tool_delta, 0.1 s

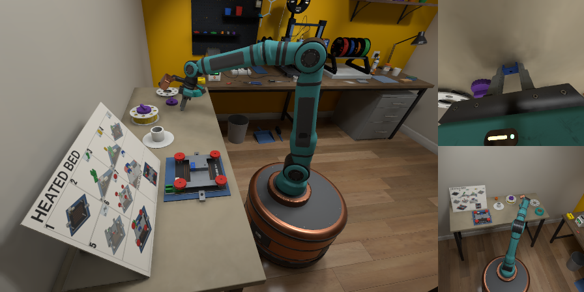R -179 544 1064, -32 95 -6, 17 0 -99, 30. Camera 563, 4 61 79, 100 -6 0

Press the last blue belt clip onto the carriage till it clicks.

R494516476501500500490
